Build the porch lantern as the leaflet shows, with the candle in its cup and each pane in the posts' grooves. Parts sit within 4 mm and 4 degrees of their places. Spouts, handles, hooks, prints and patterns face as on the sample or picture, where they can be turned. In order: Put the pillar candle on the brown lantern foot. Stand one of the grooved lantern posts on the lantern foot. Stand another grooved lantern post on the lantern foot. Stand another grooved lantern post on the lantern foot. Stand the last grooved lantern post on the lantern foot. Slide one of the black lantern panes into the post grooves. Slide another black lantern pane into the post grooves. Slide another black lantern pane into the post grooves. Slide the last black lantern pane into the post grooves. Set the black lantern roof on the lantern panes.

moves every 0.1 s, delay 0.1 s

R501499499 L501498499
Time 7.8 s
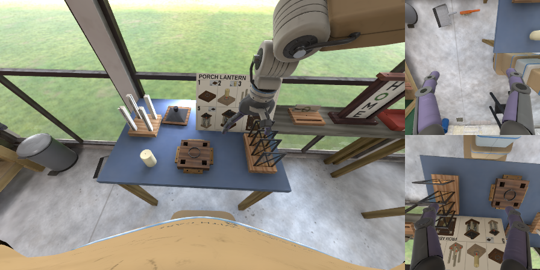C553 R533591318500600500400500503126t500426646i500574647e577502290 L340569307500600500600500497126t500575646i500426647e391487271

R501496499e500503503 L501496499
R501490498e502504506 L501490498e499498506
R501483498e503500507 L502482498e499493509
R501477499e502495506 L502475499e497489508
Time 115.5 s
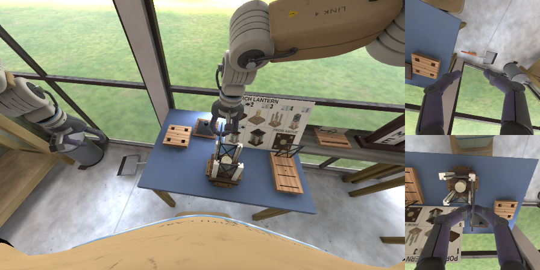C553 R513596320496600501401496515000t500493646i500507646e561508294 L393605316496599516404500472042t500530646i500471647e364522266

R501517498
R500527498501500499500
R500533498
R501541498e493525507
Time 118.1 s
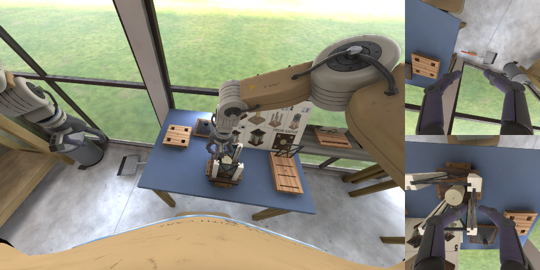C553 R512630320497600502401497515021t500481646i500518646e557530299 L393605316496599516404500472042t500530646i500471647e364522266

R521479501500495500500e517482499
R534484504499491500500e527485499
R541490505499486500500e530487498
R541494505500482500500
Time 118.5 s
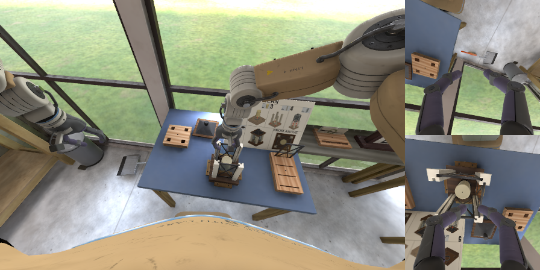C553 R522621321497600502400497506021t500481646i500518646e568521298 L393604316496599516404500472042t500530646i500471647e364522266

R539497505500481499500
R538498505500480499500
R537499504500480499500e525502497
R537500504500481499500e527508497
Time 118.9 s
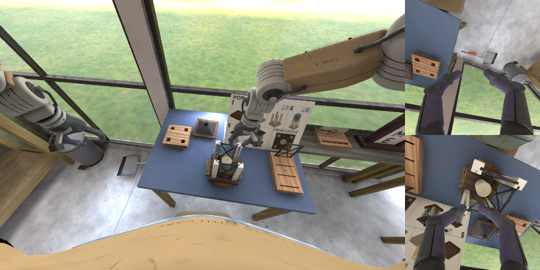C553 R536621323497600501402497481021t500481646i500518646e576519297 L393604316496599516404500472042t500530646i500471647e363522266

R538501505500481500500e525508496
R538500505500481500500e522506495
R537500504500480499500e522506494
R537501504500480499500e521508494
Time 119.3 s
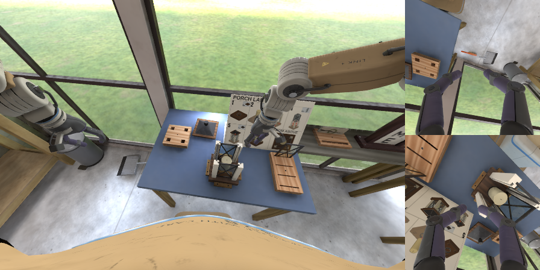C553 R552621326497600500411497454021t500481646i500518646e588521294 L393604316496599516404500472042t500530646i500471647e363522266

R537502504500480499500e519508494
R537501505500481499500e519507493
R537502505501481499500e518509493
R538502504501480499500e516508493
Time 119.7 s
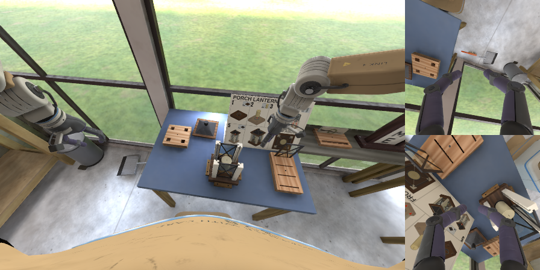C553 R567622328498600499428498431021t500481646i500518646e597524291 L393604316496599516404500472042t500530646i500471647e363522266

R537503504501480500500e515508493
R537503505500480500500e512507494
R537503505500480499500e511510495
R537504504501480499500e510510495
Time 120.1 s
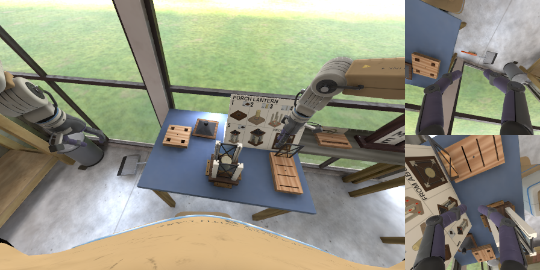C553 R582624331498600499450499413021t500481646i500518646e604527288 L393604316496599516404500472042t500530646i500471647e363522266

R537506504501481499500e508509496
R539509504501482499500e504511498
R538512505501485499500e503514500
R533515504501490500500e500519501
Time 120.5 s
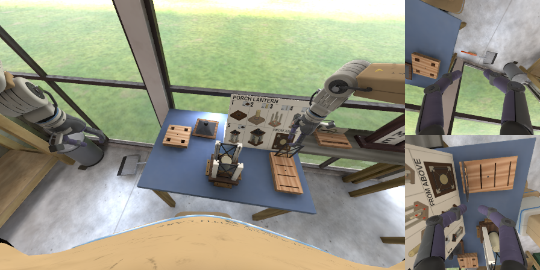C553 R600628333500600500478500402021t500481646i500518646e609533285 L393605316496599516404500472042t500530646i500471647e363522266

R521520502500494500500e495522504
R508520500t500504500i500495500e493519505
R501518499
R499511499
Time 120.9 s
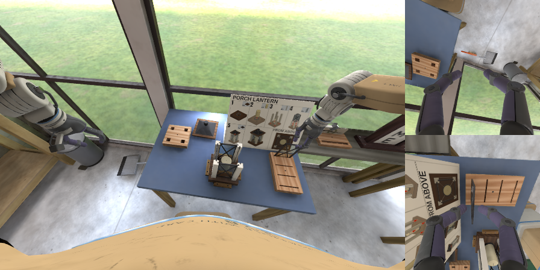C553 R608635334499600499486499401019t500482646i500518646e608539286 L393604316495599516404500472042t500530646i500471647e363522266

R500506498t500504500i500495500
Rt500504500i500495500
Ri500495500
Rt500504500i500495500
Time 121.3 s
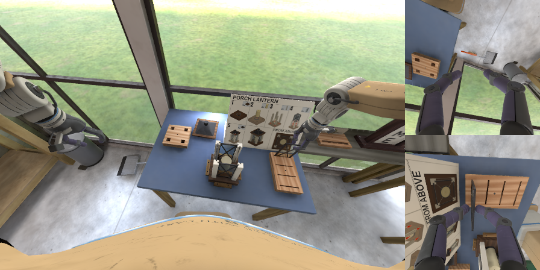C553 R608639334500600500485499401008t500487646i500512647e607541286 L393604316496599516404500472042t500530646i500471647e363522266

Rt500504501i500495500
Ri500495500
Rt500502499i500495498
Rt500508496i500486493
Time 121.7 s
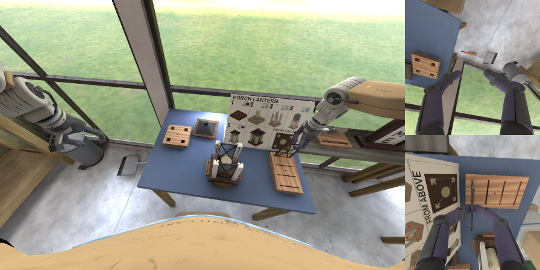C553 R608639334500600500485500401001t500490646i500507647e607541286 L393604316496599516404500472042t500530646i500471647e363522266

R499499499t500514492i500479487
R498499499t500515492i500478487
Rt500516492i500477488
hold
hold
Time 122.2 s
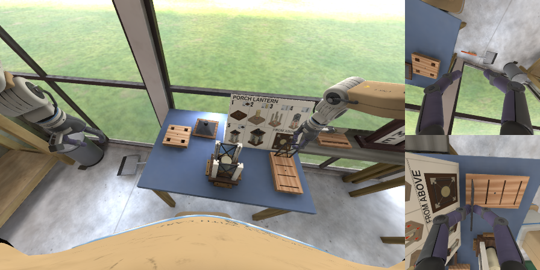C553 R607639334500600500485500401000t500491645i500506646e607541287 L393604316495599516404500472042t500530646i500471647e363522266

hold
R500490498
R500482498
R498478498
R494479497500501500500
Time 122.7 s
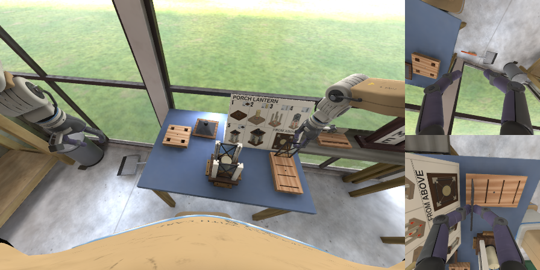C553 R607635334500600500486500401000t500491645i500506646e608539286 L393604316495599516404500472042t500530646i500471647e363522266

R484478495500504500500
R475478492500508500500
R472479491500513500500
R472480491499516500500
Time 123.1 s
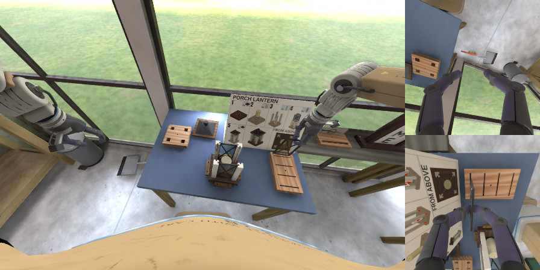C553 R601627333500600500480500402000t500491645i500506646e610534284 L393604316495599516404500472042t500530646i500471647e363522266

R473480491499519501500e496490502
R474480492499520501500e493487504
R475481492499519501500e491486505
R474481492499519501500e490484505
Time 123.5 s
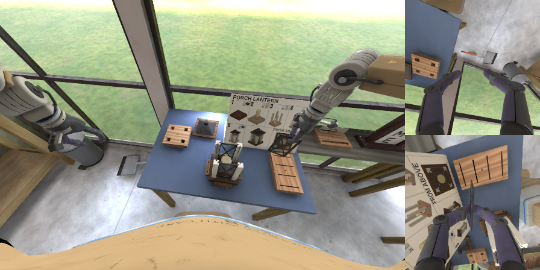C553 R590619330500600500455500411000t500491645i500506646e610529284 L393604316495599516404500472042t500530646i500471647e363522266

R475482491499519501500e491487504
R475481492500519500500e490485504
R474481492499520501500e489485504
R475481492499520501500e487483504
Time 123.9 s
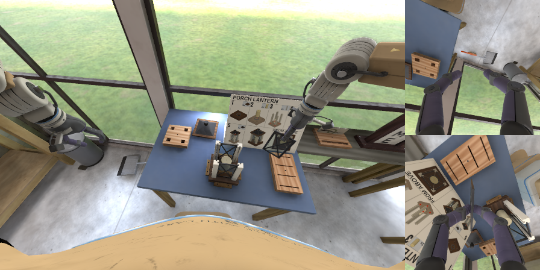C553 R578611327499600500430499429000t500492645i500506646e606521285 L393605316495599516404500472042t500530646i500471647e363522266

R475482492499519501500e488487504
R475482492500519501500e487486504
R475482492500519501500e486485503
R475481492500520501500e486486503
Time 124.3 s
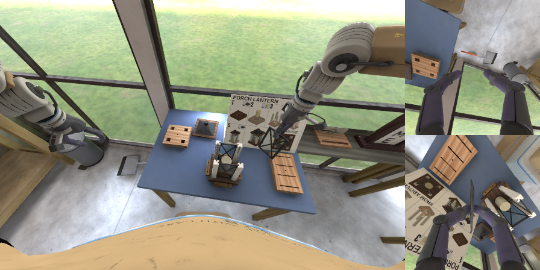C553 R567604324498600500413498451000t500492645i500506646e602515286 L393605316496599516404500472042t500530646i500471647e363522266

R475481492499520501500e484485503
R475480492499520501500e484485503
R476481492500519501500e485489503
R475482492500519501500e484488502
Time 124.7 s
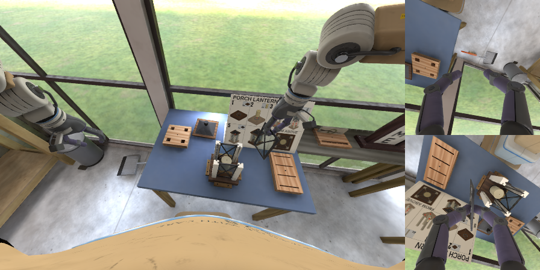C553 R557597322497600500404497474000t500492645i500506646e597510287 L393605316496599516404500472042t500530646i500471647e363522266

R475483491500519501500e481485501
R474483491500519501500
R472486491500516501500
R471490491500513501500
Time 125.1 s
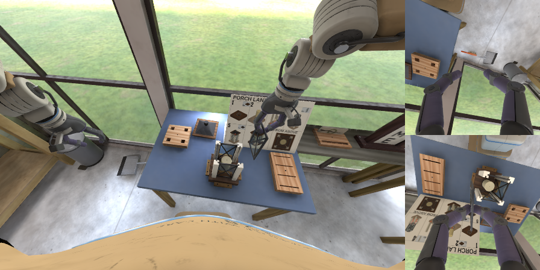C553 R547590319497600501400497501000t500492645i500506646e591504287 L393605316496599516404500472042t500530646i500471647e363522266

R479498493500508500500
R488505495500504500500
R496507497
R500505498
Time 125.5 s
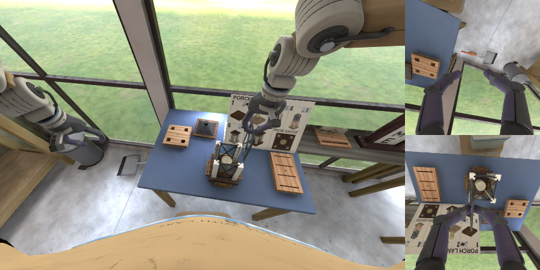C553 R537589317497600502401497514000t500492645i500506646e585504289 L393605316496599516404500472042t500530646i500471647e364522266

hold
R501500499
hold
hold
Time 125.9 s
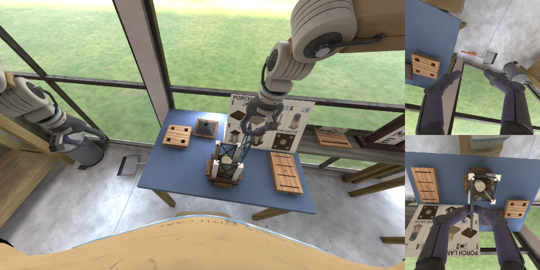C553 R537591317497600502401496514000t500492645i500506646e585505290 L393604316496599516404500472042t500530646i500471647e363522266

hold
hold
hold
R502499498
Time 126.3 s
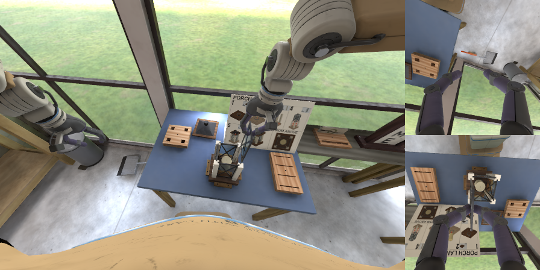C553 R537591317497600502401496514000t500492645i500506646e585505290 L393605316496599516404500472042t500530646i500471647e363522266

R503499498
hold
hold
hold
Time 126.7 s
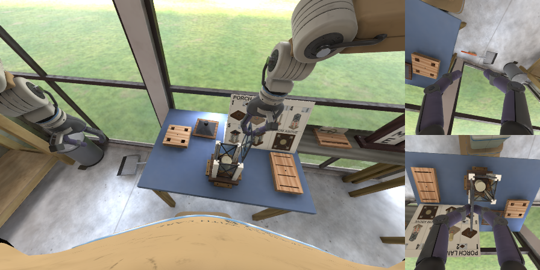C553 R537591316497600502401496514000t500492645i500506646e585505290 L393605316496599516404500472042t500530646i500471647e363522266

R499501499
R498504499
R499506499
R500506498
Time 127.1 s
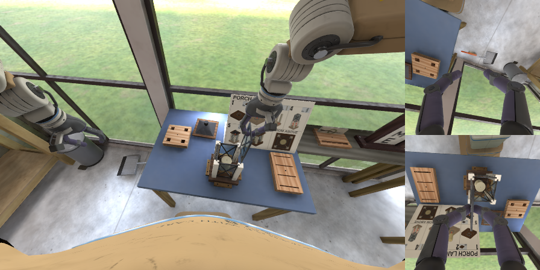C553 R536592317497600502401496514000t500492645i500506646e584506290 L393605316496599516404500472042t500530646i500471647e363522266

R501506498
R501506498
R501503499
hold
